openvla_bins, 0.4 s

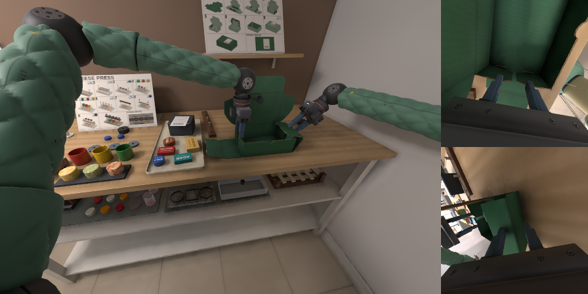R 344 -88 694, -68 65 33, 72 51 48, 39. L 85 -67 651, 0 82 57, 14 56 -82, 48. Base. Camera 1237, 0 -82 -57

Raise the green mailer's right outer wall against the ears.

101 127 123 143 154 100 123 128 128 128 128 128 128 113 128 128 128
